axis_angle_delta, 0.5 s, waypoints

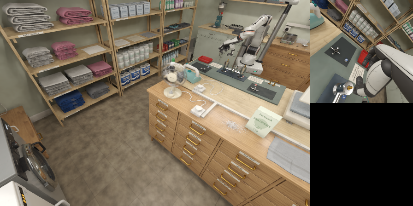R 500 -319 1060, -10 3 -99, -38 -93 0, 26, tips 24 33 154, 23 100 157, 9 62 106, -14 57 94, -30 56 85. Base. Camera 2167 -426 1662, -69 -29 -66, -40 91 2

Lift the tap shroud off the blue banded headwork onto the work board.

position: 1.0 4.9 -0.5; rotation: -0.11 -0.15 -0.98 31.1; gripper: 2.7; thumb: 0.0 0.0 0.0; index: 0.0 -0.1 0.0; middle: 0.0 0.0 0.0; ring: 0.0 0.0 0.0; little: 0.0 0.0 0.0
base: 0.0 0.0 0.0
